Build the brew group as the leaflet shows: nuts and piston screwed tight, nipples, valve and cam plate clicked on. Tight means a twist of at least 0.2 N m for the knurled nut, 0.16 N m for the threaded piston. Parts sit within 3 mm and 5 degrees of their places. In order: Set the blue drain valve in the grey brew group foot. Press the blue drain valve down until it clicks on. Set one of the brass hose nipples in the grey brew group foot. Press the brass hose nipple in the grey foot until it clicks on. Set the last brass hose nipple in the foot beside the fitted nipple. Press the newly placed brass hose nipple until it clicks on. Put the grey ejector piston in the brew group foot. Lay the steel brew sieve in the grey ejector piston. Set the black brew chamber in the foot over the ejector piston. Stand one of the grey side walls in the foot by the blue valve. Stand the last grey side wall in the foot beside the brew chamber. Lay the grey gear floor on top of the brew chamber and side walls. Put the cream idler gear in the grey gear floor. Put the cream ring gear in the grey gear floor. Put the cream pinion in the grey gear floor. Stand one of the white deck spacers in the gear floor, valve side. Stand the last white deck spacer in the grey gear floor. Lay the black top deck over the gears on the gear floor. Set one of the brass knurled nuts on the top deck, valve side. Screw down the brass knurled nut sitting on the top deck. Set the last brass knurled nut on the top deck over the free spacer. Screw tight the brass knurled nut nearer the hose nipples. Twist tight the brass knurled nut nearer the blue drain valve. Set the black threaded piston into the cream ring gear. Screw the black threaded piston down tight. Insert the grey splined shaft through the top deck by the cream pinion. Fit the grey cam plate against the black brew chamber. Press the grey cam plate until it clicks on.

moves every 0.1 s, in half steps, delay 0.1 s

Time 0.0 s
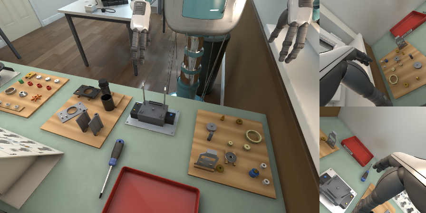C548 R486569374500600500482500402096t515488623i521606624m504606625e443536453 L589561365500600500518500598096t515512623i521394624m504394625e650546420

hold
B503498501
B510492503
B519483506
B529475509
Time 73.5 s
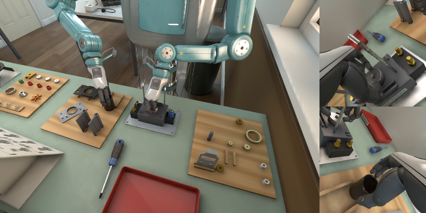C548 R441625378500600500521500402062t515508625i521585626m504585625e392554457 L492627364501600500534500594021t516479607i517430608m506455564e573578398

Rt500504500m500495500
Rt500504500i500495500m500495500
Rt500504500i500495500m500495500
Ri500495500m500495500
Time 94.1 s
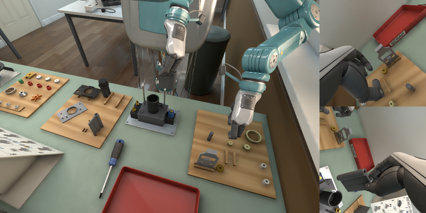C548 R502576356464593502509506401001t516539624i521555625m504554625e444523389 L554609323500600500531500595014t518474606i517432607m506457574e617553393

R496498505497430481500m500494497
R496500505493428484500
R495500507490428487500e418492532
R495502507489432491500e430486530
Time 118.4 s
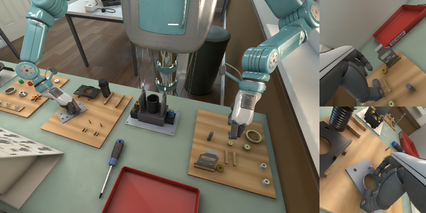C548 R398641373500600500588500453025t516519607i517574607m506543571e395547431 L554609323500600500531500595014t518474606i517432607m506457574e617553393

Rt500506499m500500497
Ri501494498m500500497
R500494500
R500480500t501508498i501492498m500500497
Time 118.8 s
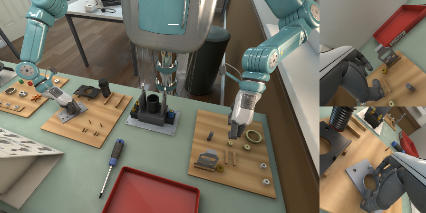C548 R399641373500600500588500453025t516519607i517574607m506543568e395547431 L554609323500600500531500595014t518474606i517432607m506457574e617553393

R503456499e465460516
R509428499500504500500e452438528
R522406498500510500500m500501498e447426539
R540396497500516500500e452422539
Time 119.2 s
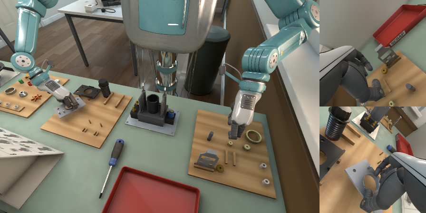C548 R400630372499600500587501451025t516519607i517574608m506543565e388540434 L554609323500600500531500595014t518474606i517432607m506457574e617553393

R562400495501522498500
R583410493501528498500
R590426491501528498500
R587446492499526497500e494448487
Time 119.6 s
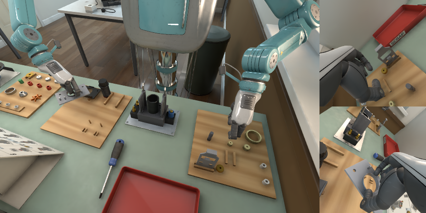C548 R413610371498600500578501437025t516519607i517574608m506544564e380524442 L554609323500600500531500595014t518474606i517432607m506457574e617553393

R580458494500524496500e501458477
R578466493502522496500e505482478
R578474493503522499500e505510487
R576478494502524501500e508534490
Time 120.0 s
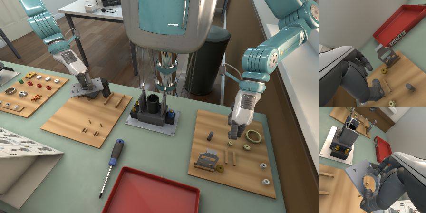C548 R430601369500600500566500425025t516519607i517574608m506544564e380515438 L554609323500600500531500595014t518474606i517432607m506457574e617553393

R584476491500526500500e514542482
R600476487498532499500e524546462
R614476486498536499500
R618478485498536499500
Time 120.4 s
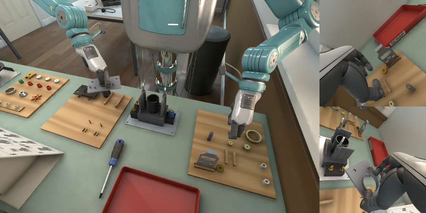C548 R450597368499600501549501413025t516519607i517574608m506544564e383523433 L554609323500600500531500595014t518474606i517432607m506457574e617553393

R618484485498536499500
R620490486500538500500e591552409
R616494486500538500500e604548415
R606498489498536499500e607544429
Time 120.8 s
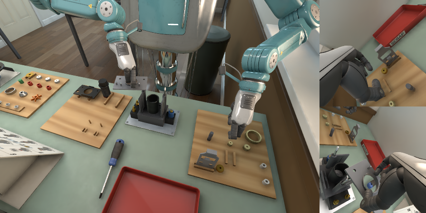C548 R476593365500600501524501403025t516519607i517574608m506544564e398535416 L554609323500600500531500595014t518474606i517432607m506457574e617553393

R583506493500530500500e594538450
R552512495500522500500e566526471
R525510497500512500500
R509506499
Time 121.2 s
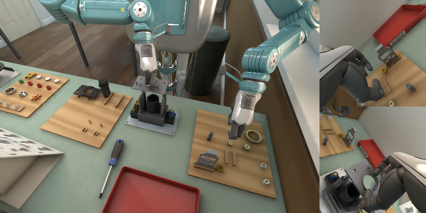C548 R491595363500600500505500400025t516519607i517574608m506544564e417543405 L554609323500600500531500595014t518474606i517432607m506457574e617553393

hold
hold
hold
R497506503496504498500
R495510507494506498500
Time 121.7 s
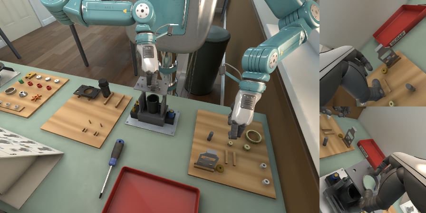C548 R492595363500600500504500400025t516519607i517574608m506544564e419543404 L554609323500600500531500595014t518474606i517432607m506457574e617553393

hold
hold
R500500500
hold
hold
